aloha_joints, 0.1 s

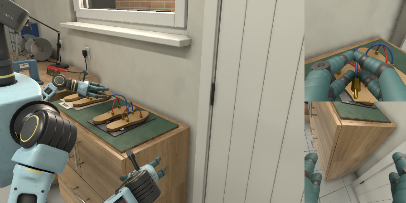R joints -40 18 34 141 -94 72 -172, 339 -234 71, 56 68 -48, 83 -41 38, 112, tips 19 -66 131, 19 66 131, -19 66 131, -19 -66 131. L joints 0 31 21 113 75 -59 54, 550 318 156, 82 -49 -29, -52 -86 0, 0, tips 18 3 132, 19 -7 133, -19 -7 133, -19 11 132. Torso joints 626. Base. Camera -99 -772 599, 62 69 -37, 74 -67 -1
[0.006, 0.548, 0.362, 1.974, 1.315, -1.028, 0.943, 0.00, 0.018, 0.003, 0.132, 0.019, -0.007, 0.133, -0.019, -0.007, 0.133, -0.019, 0.011, 0.132, -0.701, 0.311, 0.599, 2.458, -1.632, 1.255, -3.007, 1.00, 0.019, -0.066, 0.131, 0.019, 0.066, 0.131, -0.019, 0.066, 0.131, -0.019, -0.066, 0.131, 0.626, 0.000, 0.000, 0.000]

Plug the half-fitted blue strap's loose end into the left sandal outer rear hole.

[-0.030, 0.419, 0.340, 1.871, 1.399, -0.906, 0.684, 0.00, 0.018, -0.013, 0.123, 0.019, 0.016, 0.120, -0.019, 0.017, 0.119, -0.019, -0.013, 0.120, -0.701, 0.311, 0.599, 2.458, -1.633, 1.255, -3.007, 1.00, 0.019, -0.066, 0.131, 0.019, 0.066, 0.131, -0.019, 0.066, 0.131, -0.019, -0.066, 0.131, 0.626, 0.000, 0.000, 0.000]
